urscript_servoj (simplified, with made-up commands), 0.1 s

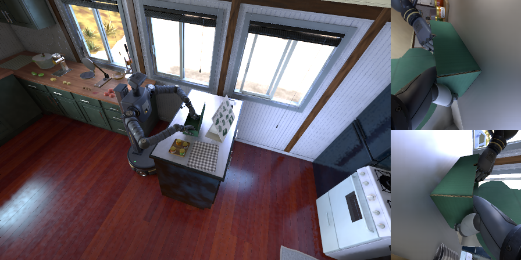R joints 80 46 -80 98 77 -40 -48, 642 -115 37, 67 -2 -74, 3 100 0, 4, tips 2 37 123, 21 56 123, 4 57 124, -12 58 121, -28 59 109. L joints 68 44 -66 105 58 -48 -37, 635 117 38, 71 10 -69, -14 99 1, 4, tips 4 -38 123, 20 -55 123, 5 -57 124, -12 -58 121, -27 -58 110. Torso joints 616. Base. Camera 884 -1241 1327, -13 67 -73, 97 23 4
right: servoj([1.4010, 0.7979, -1.4023, 1.7155, 1.3453, -0.6952, -0.8430])
right: rq_move(244)
right: set_thumb([0.002, 0.037, 0.123])
right: set_index([0.021, 0.056, 0.123])
right: set_middle([0.004, 0.057, 0.124])
right: set_ring([-0.012, 0.058, 0.121])
right: set_little([-0.028, 0.059, 0.109])
left: servoj([1.1903, 0.7745, -1.1529, 1.8260, 1.0059, -0.8452, -0.6483])
left: rq_move(246)
left: set_thumb([0.004, -0.038, 0.123])
left: set_index([0.020, -0.055, 0.123])
left: set_middle([0.005, -0.057, 0.124])
left: set_ring([-0.012, -0.058, 0.121])
left: set_little([-0.027, -0.058, 0.110])
set_torso([0.616])
set_base([0.000, 0.000, 0.0000])

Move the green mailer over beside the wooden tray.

right: servoj([1.3858, 0.8112, -1.4043, 1.7262, 1.3411, -0.6739, -0.8657])
right: rq_move(255)
right: set_thumb([0.003, 0.051, 0.118])
right: set_index([0.021, 0.052, 0.122])
right: set_middle([0.004, 0.053, 0.122])
right: set_ring([-0.013, 0.055, 0.120])
right: set_little([-0.028, 0.058, 0.109])
left: servoj([1.1850, 0.7832, -1.1619, 1.8120, 1.0524, -0.8210, -0.7075])
left: rq_move(255)
left: set_thumb([0.010, -0.052, 0.118])
left: set_index([0.020, -0.051, 0.122])
left: set_middle([0.005, -0.054, 0.123])
left: set_ring([-0.012, -0.057, 0.121])
left: set_little([-0.027, -0.056, 0.109])
set_base([0.000, 0.000, -0.0001])
